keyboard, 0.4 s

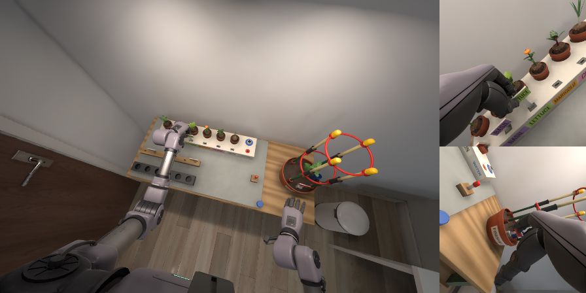R 333 753 -14, 55 83 11, 12 -21 97, 96, tips 15 -12 123, 26 105 124, 5 106 125, -16 106 122, -40 102 103. L -196 781 414, 4 99 12, -41 12 -90, 0, tips 15 -40 123, 21 -54 125, 5 -51 125, -12 -42 56, -28 -41 51. Base. Camera 924, 0 92 40, 100 0 0

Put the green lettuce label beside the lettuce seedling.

L> f24 s1
